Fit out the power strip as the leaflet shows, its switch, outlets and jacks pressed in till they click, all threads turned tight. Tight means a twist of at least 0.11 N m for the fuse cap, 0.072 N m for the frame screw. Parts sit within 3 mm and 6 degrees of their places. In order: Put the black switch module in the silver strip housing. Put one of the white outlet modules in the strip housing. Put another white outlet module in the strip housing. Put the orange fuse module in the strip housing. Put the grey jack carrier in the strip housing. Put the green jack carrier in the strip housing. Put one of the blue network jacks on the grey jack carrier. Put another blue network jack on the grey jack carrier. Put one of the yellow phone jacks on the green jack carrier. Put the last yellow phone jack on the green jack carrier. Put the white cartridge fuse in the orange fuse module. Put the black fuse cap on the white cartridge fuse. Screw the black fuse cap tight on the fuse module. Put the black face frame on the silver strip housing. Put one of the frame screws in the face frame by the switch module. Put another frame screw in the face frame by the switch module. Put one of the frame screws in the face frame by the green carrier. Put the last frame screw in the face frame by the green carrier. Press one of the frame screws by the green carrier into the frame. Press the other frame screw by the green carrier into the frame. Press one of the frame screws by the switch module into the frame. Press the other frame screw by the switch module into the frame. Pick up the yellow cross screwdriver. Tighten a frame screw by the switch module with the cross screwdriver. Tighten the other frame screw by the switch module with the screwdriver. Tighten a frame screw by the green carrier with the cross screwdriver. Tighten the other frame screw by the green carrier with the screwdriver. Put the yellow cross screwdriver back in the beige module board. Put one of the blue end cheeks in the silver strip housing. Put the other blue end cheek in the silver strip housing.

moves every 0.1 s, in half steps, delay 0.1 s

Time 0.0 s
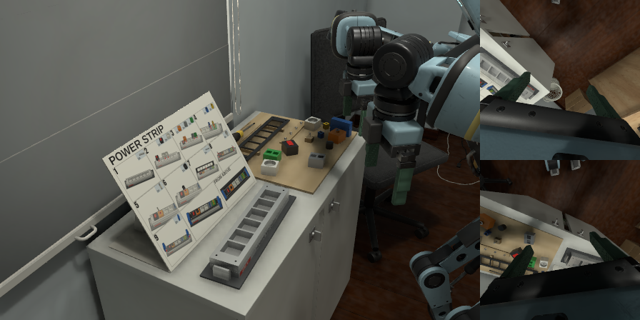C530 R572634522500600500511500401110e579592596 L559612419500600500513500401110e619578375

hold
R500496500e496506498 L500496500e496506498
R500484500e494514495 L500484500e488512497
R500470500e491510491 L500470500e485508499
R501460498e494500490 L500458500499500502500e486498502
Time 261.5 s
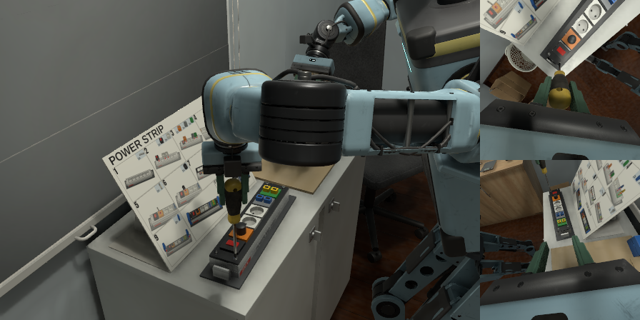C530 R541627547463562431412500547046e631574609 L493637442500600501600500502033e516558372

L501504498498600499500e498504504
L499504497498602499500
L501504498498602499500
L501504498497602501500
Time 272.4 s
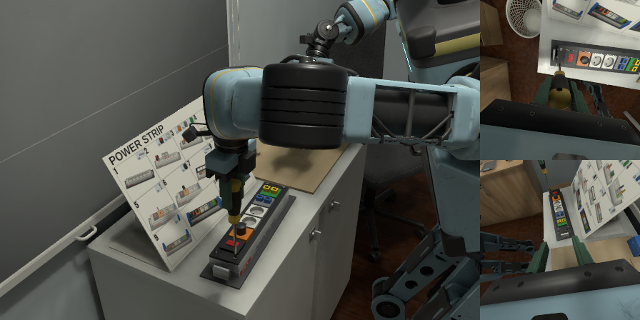C530 R541627547463562431412500547046e631574609 L493638442500600501562499579033e516554374

L502504501500606500500
L503504499500608500500e499508497
L503504499500608500500
L503504499500606500500
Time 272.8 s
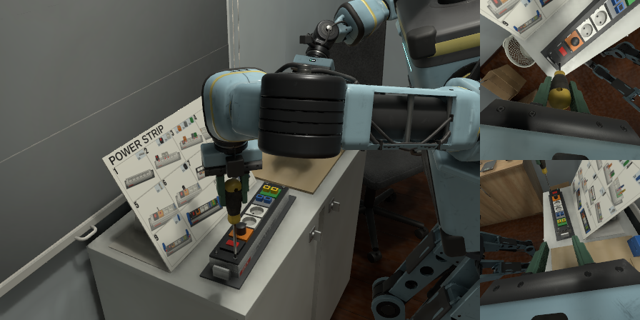C530 R541627547463562431412500547046e631574609 L493638442500600501600500510033e516556373

L503504499498606499500
L501504498499606497500e499506497
L501504498501606498500
L504504497500606500500
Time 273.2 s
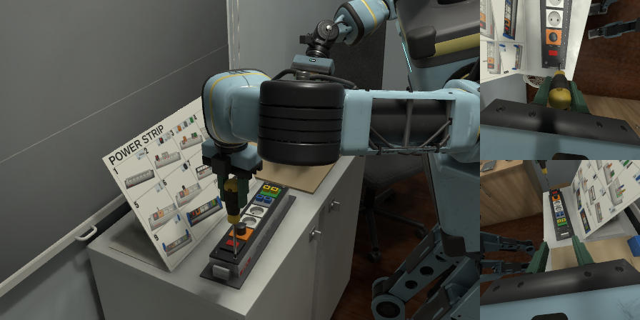C530 R541627547463562431412500547046e631574609 L494638442501600500576499435033e515558373

L503504499500606500500e500508496
L501504498499608497500
L501504498498606499500e499504502
L502504496500606500500
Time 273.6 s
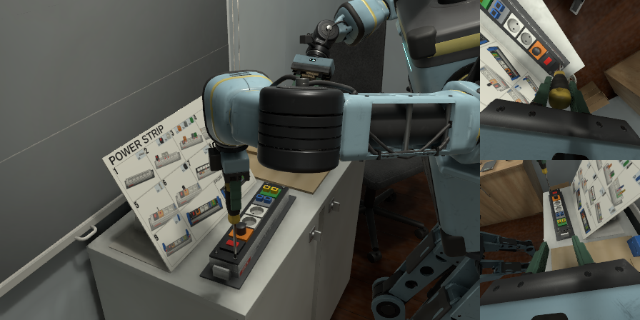C530 R541627547463562431412500547046e631574609 L494638442501600499506499400033e515560372

L500504496501606498500
L499504497499608497500e499506497
L501504498498606499500
L501504498500600500500
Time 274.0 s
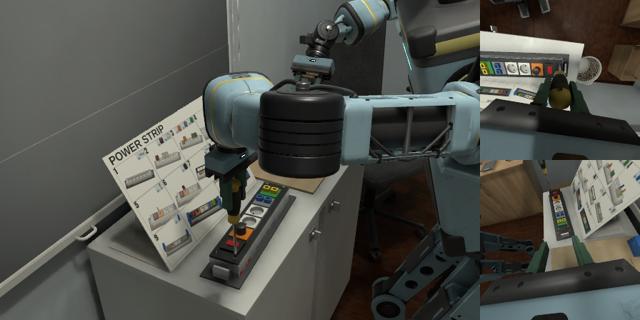C530 R541627547463562431412500547046e631574609 L494638442500600499433500426033e515561371

L501504498500562500500
hold
L500504500498504499500
hold
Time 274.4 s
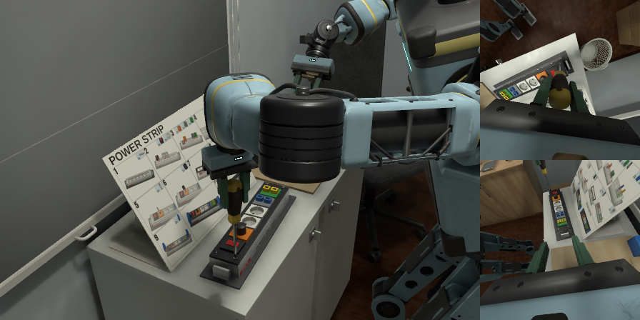C530 R541627547463562431412500547046e631574609 L494638442499600499410499456033e516562371

hold
L501498498
L501494498501494498500
L500492500501456498500e502488501
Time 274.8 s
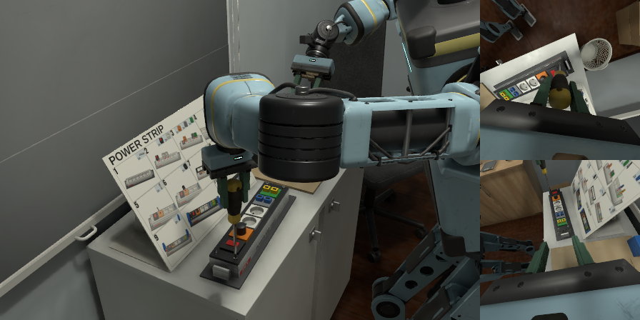C530 R541627547463562431412500547046e631574609 L494637442500600499410499456033e515562371

L502494501500416500500e501488503
L501496503500398500500
L501500503500396500500e499492506
L499500502500394500500
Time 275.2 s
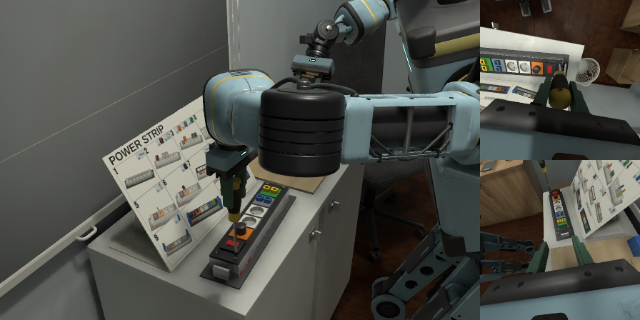C530 R541627547463562431412500547046e631574609 L494637442501600499453500412033e516560371

L500500500500394500500
L500500500500394500500
L499498502500396500500e501490503
L499500502500396500500
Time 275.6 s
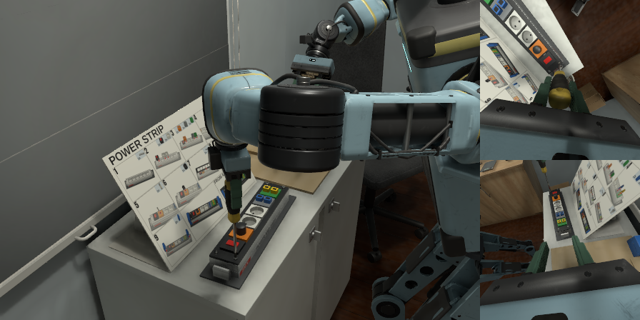C530 R541627547463562431412500547046e631574609 L494637442501600499531499405033e516559372

L499500502500396500500
L500500500500394500500e501490503
L500500500500396500500
L499500502500396500500
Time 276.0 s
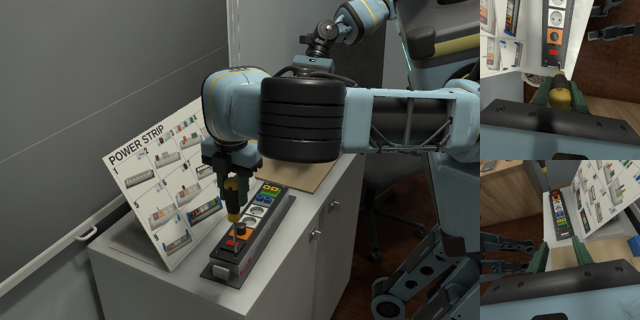C530 R541627547463562431412500547046e631574609 L494637442501600500590499456033e516557373

L497500501500394500500e502490501
L498498499500394500500
L498498499500394500500
L498500499500396500500e503486504
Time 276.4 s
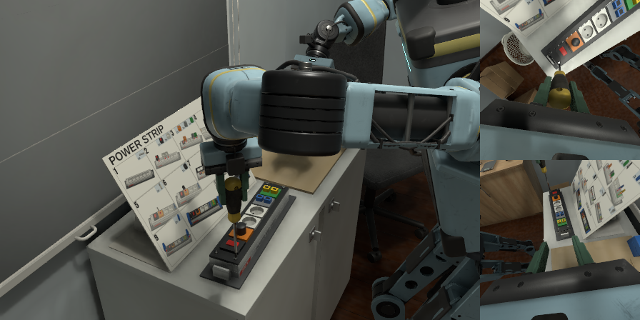C530 R541627547463562431412500547046e631574609 L493636442501600501594499534033e516555373

L498500499499396502500
L500498500499394502500
L501502498500394500500
L499500497500394500500e502486505
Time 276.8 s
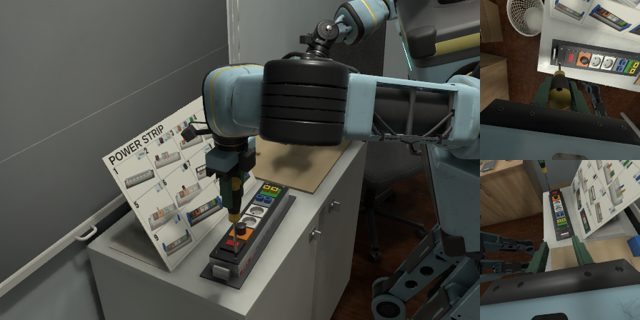C530 R541627547463562431412500547046e631574609 L493637442500600501541499591033e516553374

L501500498500396500500
L501498498500394500500
L500500500500402500500e501488507
L500506500500438500500
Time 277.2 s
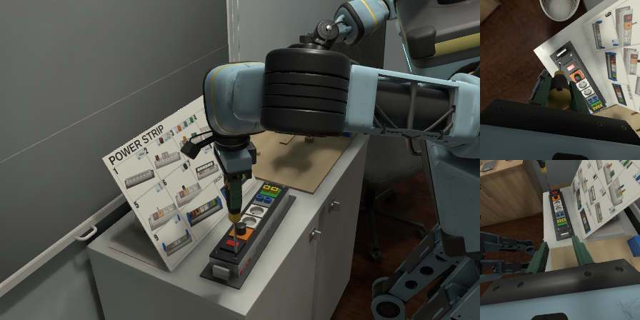C530 R541627547463562431412500547046e631574609 L493637442499600500463499593033e517551375

L500510500500486500500
L500508500500542500500
L500504500501584498500e498512495
L500504500501602498500
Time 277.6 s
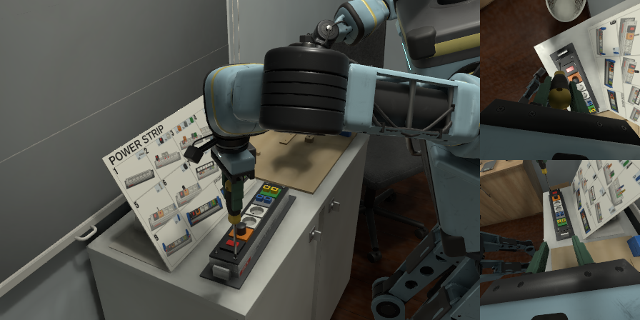C530 R541627547463562431412500547046e631574609 L493638442499600500468499595033e516551375

L502504501500606500500
L502504501500606500500e499508497
L502504501500606500500
L502504501501608498500
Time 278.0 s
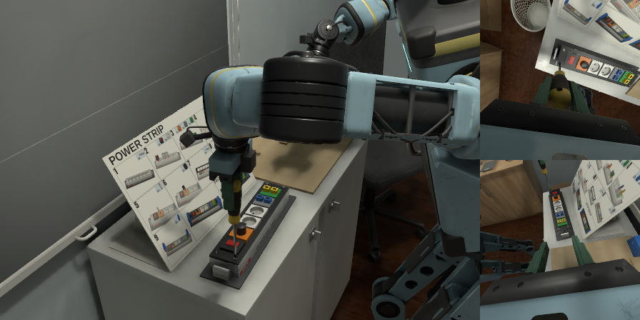C530 R541627547463562431412500547046e631574609 L493638442499600501545499589033e516553374

L502504501499608497500
L502504501501606498500e498514495
L503504499500606500500
L503504499500608500500
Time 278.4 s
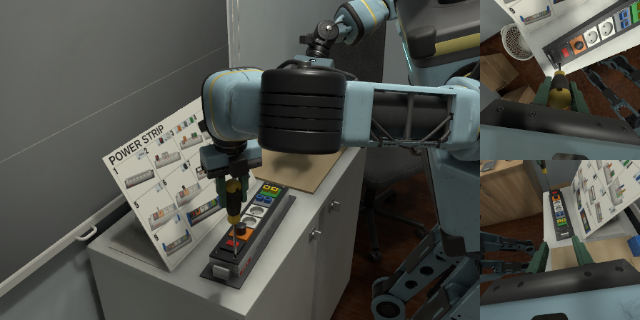C530 R541627547463562431412500547046e631574609 L493638442501600501596499529033e516555373

L503504499500606500500e498508499
L503504499499604497500
L503504499498606499500
L503504499500606500500e500510496
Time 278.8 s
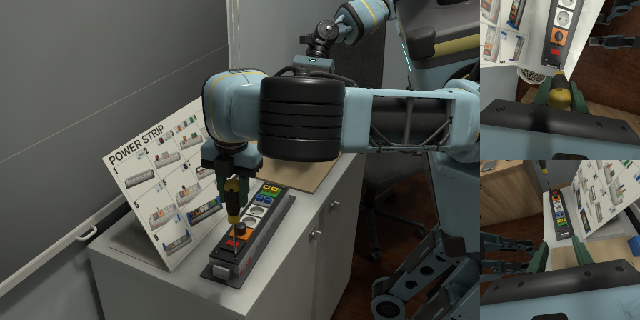C530 R541627547463562431412500547046e631574609 L494638442501600500588499452033e515557373

L502504496501608498500
L501504498499606497500e499506497
L501504498498606499500
L501504498500606500500e500502500
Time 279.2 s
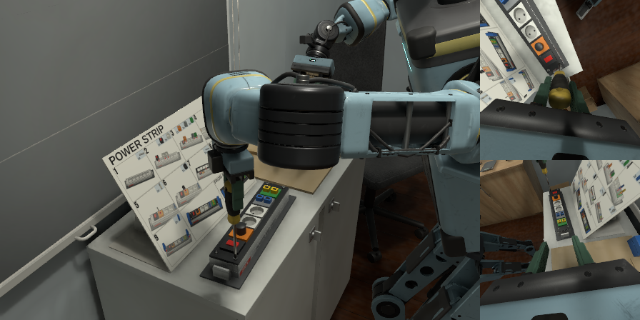C530 R541627547463562431412500547046e631574609 L494638442501600500526499403033e515559372

L502504496500606500500
L501504498500606500500
L499504497498606499500
L499504497499604497500e499506497
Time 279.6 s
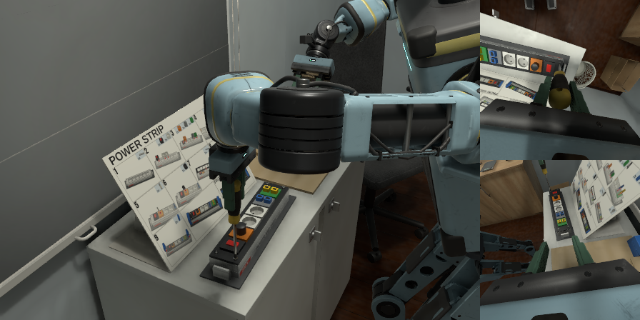C530 R541627547463562431412500547046e631574609 L494638442500600499448499415033e515560372

L499504497501600498500
L501504498500562500500
L502504501500522500500
hold
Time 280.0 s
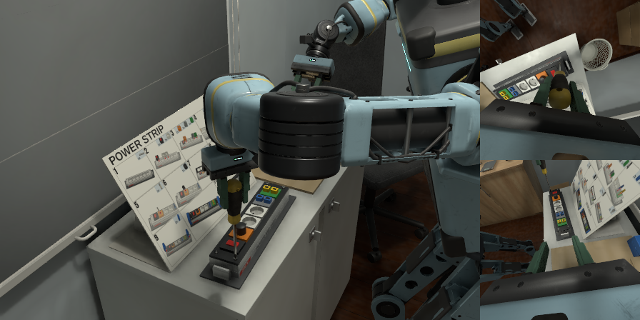C530 R541627547463562431412500547046e631574609 L494638441500600499410499456033e515561371

hold
L501498498
L501494498501492498500
L502492501500456500500
L502494501498416499500e501490503
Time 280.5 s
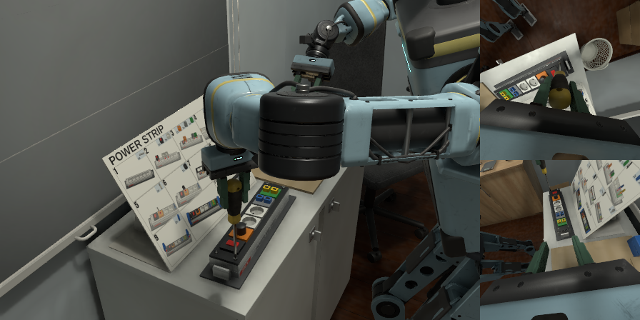C530 R540627547463562431412500547046e631574609 L494637441500600500411500455033e516561371

L501496503500398500500
L499498502500396500500e500490504
L500502500500394500500
L499500502500394500500
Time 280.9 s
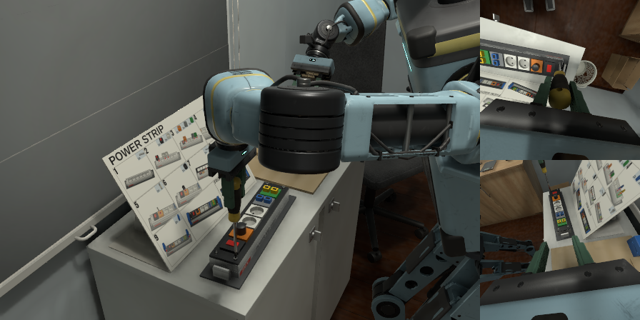C530 R541627547463562431412500547046e631574609 L494637442501600499462499408033e516559372

L501498503500396500500e501490503
L501500503500396500500
L499500502502396501500
L498500499500396500500e502492501
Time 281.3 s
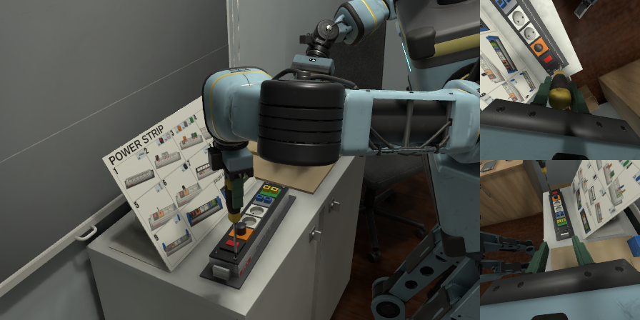C530 R541627547463562431412500547046e631574609 L494637442501600499540499408033e516558372

L498500499500394500500
L499498502500394500500e502486505
L500500500500394500500
L497498501500394500500
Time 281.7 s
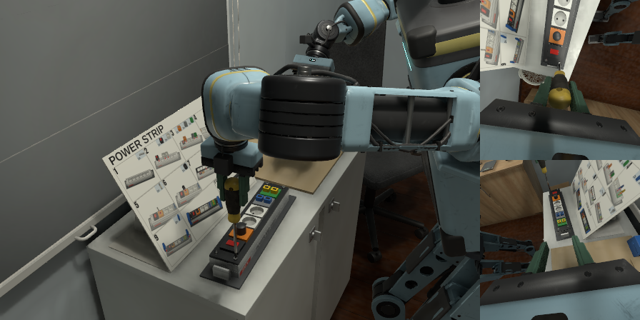C530 R541627547463562431412500547046e631574609 L494637442501600500594499465033e516556373

L498502499500394500500
L498500499500394500500e502484505
L500500500500396500500
L500498500500396500500
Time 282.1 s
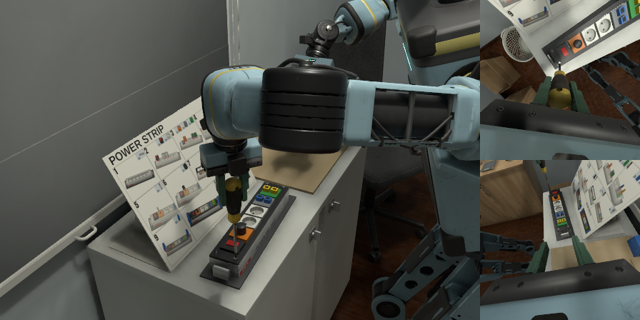C530 R541627547463562431412500547046e631574609 L493637442501600501590499543033e516554373

L498498499500396500500
L499500497500394500500e502488505
L499500497500394500500
L500500500500394500500
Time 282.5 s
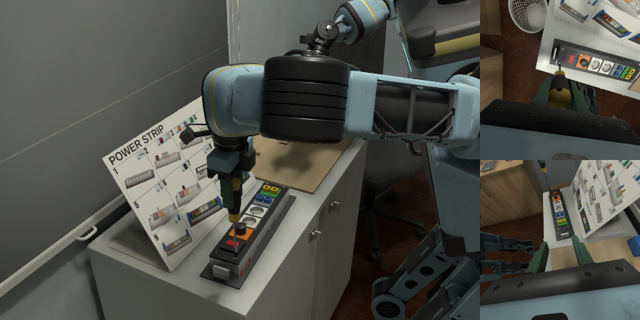C530 R541627547463562431412500547046e631574609 L493637442500600501532499595033e517552374

L501500498498394499500e501484512
L501500498498402499500e501488507
L500504500500440500500e498512495
L500510500500486500500
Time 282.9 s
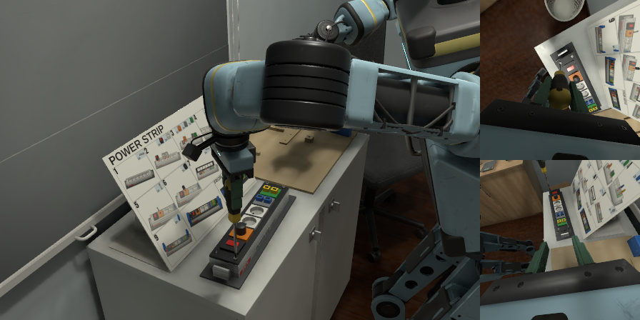C530 R541627547463562431412500547046e631574609 L493637442500600500456500590033e517549376

L498508499500542500500
L500506500500584500500
L502504501500602500500
L502504501500606500500
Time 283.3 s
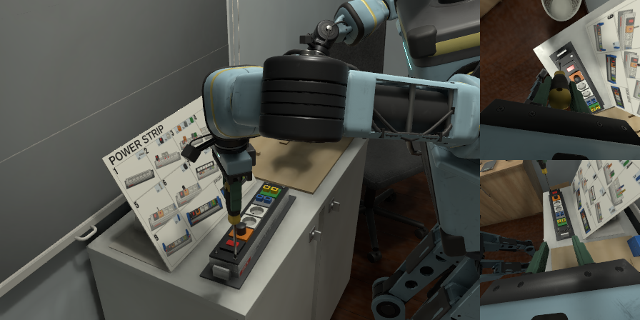C530 R541627547463562431412500547046e631574609 L493638442499600501478499597033e516553374

L502504501501606498500e498512495
L502504501501606498500
L502504501500606500500
L502504501500606500500e499510497
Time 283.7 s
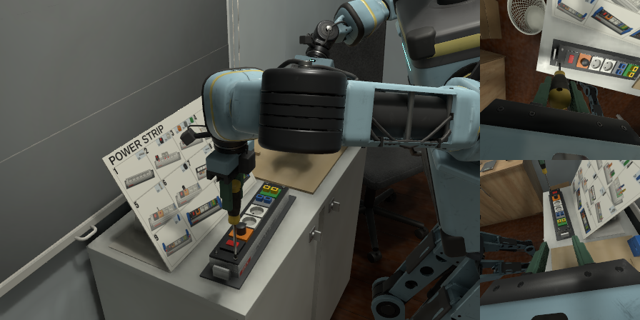C530 R541627547463562431412500547046e631574609 L493638442500600501555499584033e516556373

L502504501498608499500
L502504501498606499500
L503504499501606498500e499508497
L504504497501606498500
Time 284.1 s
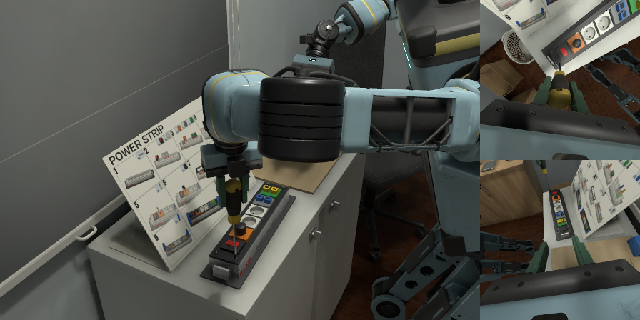C530 R541627547463562431412500547046e631574609 L493638443500600500598500519033e515558373

L503504499500606500500
L503504499500608500500e499508497
L501504498498606499500
L501504498498606499500
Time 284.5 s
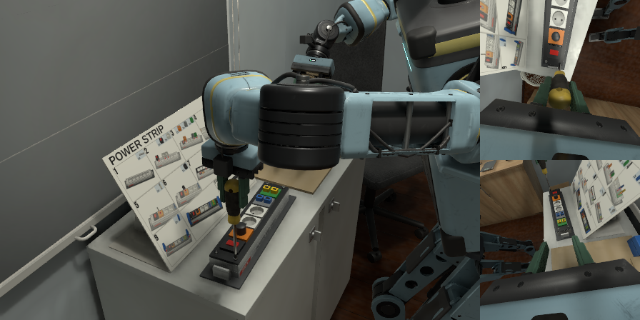C530 R541627547463562431412500547046e631574609 L494638442501600500582500443033e515559372

L502504496500606500500e501504498
L502504496500606500500
L501504498498606499500
L501504498498606499500
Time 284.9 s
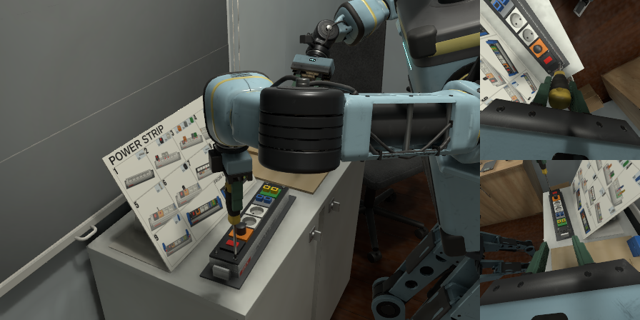C530 R541627547463562431412500547046e631574609 L494638442500600500515500401033e515560372

L499504497500606500500e500506496
L499504497500604500500
L501504498498606499500e499500502
L501504498498598499500
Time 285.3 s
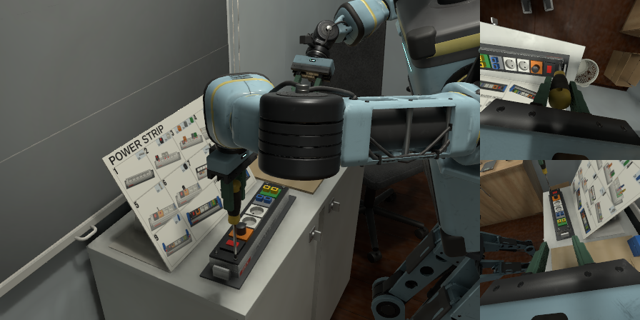C530 R541627547463562431412500547046e631574609 L494638442500600499440500420033e515562371

L500504500500560500500
L501504498501522498500
hold
hold
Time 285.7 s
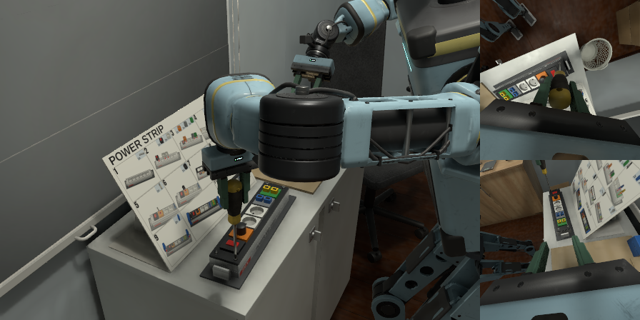C530 R541627547463562431412500547046e631574609 L494638442500600499410499456033e515562371

L500498500
L500494500498492499500
L502492501500454500500
L502494501500414500500
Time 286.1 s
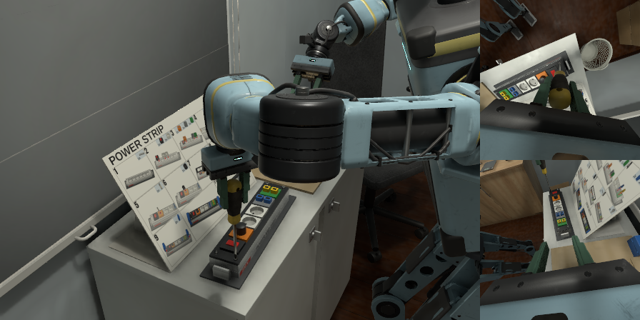C530 R541627547463562431412500547046e631574609 L494638441500600499411500454033e515562371

L502496501500398500500e500490504
L501500503501396498500
L499500502500396500500
L499500502500394500500e500492504
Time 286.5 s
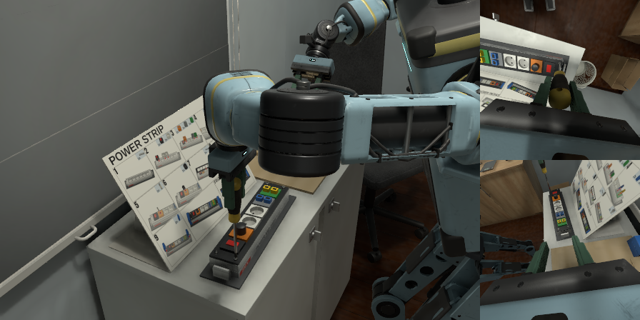C530 R541627547463562431412500547046e631574609 L494637442501600499463500407033e516561371

L499498502500394500500
L499498502500392500500
L500502500500394500500e500492504
L500500500500394500500
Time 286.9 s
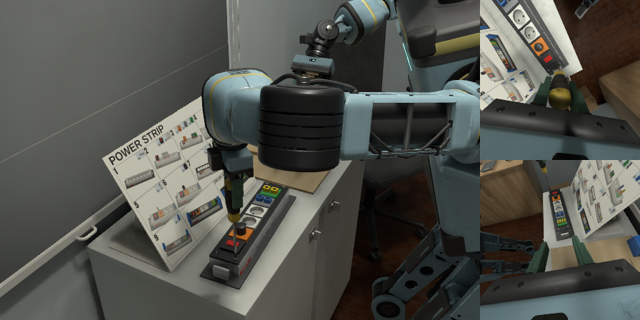C530 R541627547463562431412500547046e631574609 L494637442501600499542499409033e515559372

L499498502502394501500
L497500501500394500500e501490503
L498500499500394500500
L499500502500392500500
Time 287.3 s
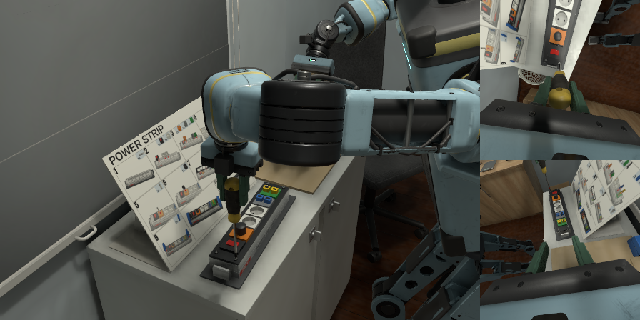C530 R541627547463562431412500547046e631574609 L494637442501600500594499467033e516557372

L500500500500394500500
L498500499500402500500e502490501
L498506499500440500500
L500510500500484500500
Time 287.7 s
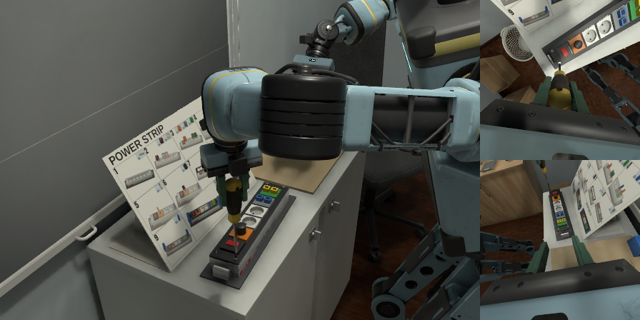C530 R541627547463562431412500547046e631574609 L493637442501600501590499544033e516556373

L502508501500532500500
L502504501500568500500
L503504499500584500500e499508497
L503504499500588500500
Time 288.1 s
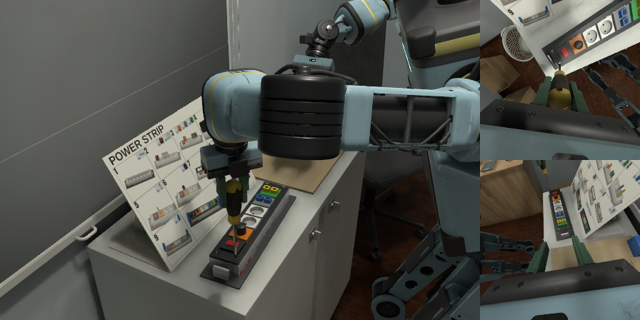C530 R541627547463562431412500547046e631574609 L493638442500600501596500529033e516557373

L501504498498586499500
L500504500499586497500e498502504
L501504498501588498500
L503504499500580500500
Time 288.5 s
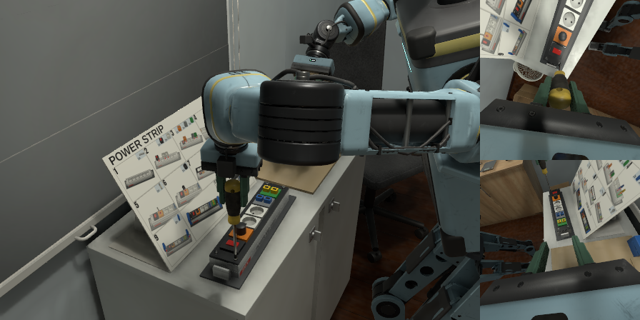C530 R541627547463562431412500547046e631574609 L493638442501600500594499465033e515558373

L503504499500550500500
L501504498500518500500
hold
hold
